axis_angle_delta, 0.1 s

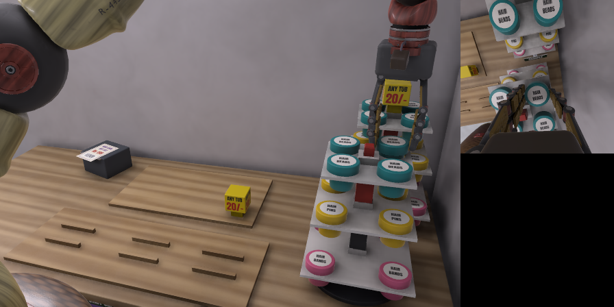R 637 -446 307, 0 0 -100, 0 -100 0, 56. Base. Camera -122 -487 618, 80 42 -43, 45 -89 -4

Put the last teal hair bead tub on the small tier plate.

position: 0.0 0.0 -0.7; rotation: 0.69 0.72 -0.05 0.1; gripper: 6.8
base: 0.0 0.0 0.0
